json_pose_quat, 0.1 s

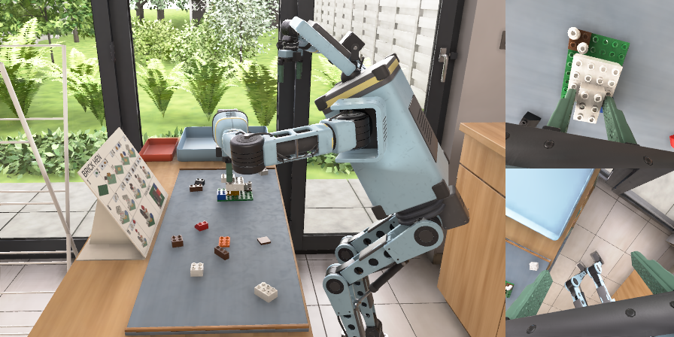R 459 -320 1111, 0 0 -100, -38 -93 0, 110. L 500 229 846, 0 0 -100, -45 89 1, 39. Base. Camera -136 1547 1446, 36 -86 -36, -92 -38 0
{"right": {"position": [0.459, -0.320, 1.111], "rotation": [0.000, 0.981, -0.192, -0.002], "gripper": 0.110}, "left": {"position": [0.500, 0.229, 0.846], "rotation": [0.001, 0.230, -0.973, -0.003], "gripper": 0.039}, "base": [0.000, 0.000, 0.000]}

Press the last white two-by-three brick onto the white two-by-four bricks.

{"right": {"position": [0.459, -0.320, 1.110]}, "left": {"position": [0.496, 0.235, 0.873], "rotation": [0.002, 0.247, -0.969, 0.000]}}
